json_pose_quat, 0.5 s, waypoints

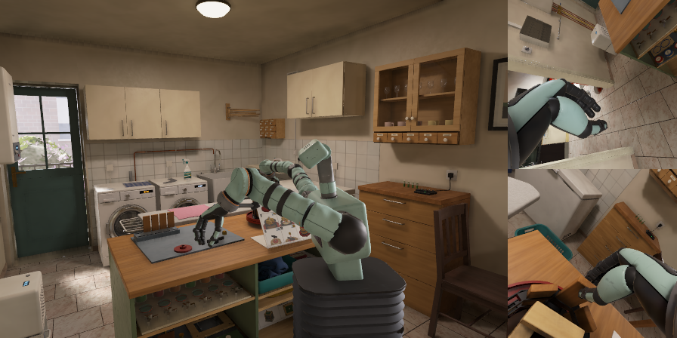R 187 -848 1072, 7 -8 -99, -81 -58 -1, 8, tips 12 27 105, 17 47 106, 3 49 106. L 502 378 1170, 20 30 -93, -84 54 -1, 15, tips 13 -26 105, 17 -54 105, 4 -53 105. Base. Camera 399 1197 1474, -4 -99 -12, -100 4 -1
{"right": {"position": [0.187, -0.848, 1.072], "rotation": [0.021, 0.888, -0.456, 0.051], "gripper": 0.008, "thumb": [0.012, 0.027, 0.105], "index": [0.017, 0.047, 0.106], "middle": [0.003, 0.049, 0.106]}, "left": {"position": [0.502, 0.378, 1.170], "rotation": [0.163, -0.471, 0.863, 0.083], "gripper": 0.015, "thumb": [0.013, -0.026, 0.105], "index": [0.017, -0.054, 0.105], "middle": [0.004, -0.053, 0.105]}, "base": [0.000, 0.000, 0.000]}

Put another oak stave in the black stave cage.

{"right": {"position": [0.186, -0.848, 1.031], "gripper": 0.000, "thumb": [0.015, 0.040, 0.101], "index": [0.017, 0.036, 0.102], "middle": [0.003, 0.046, 0.105]}, "left": {"thumb": [0.013, -0.025, 0.104]}}
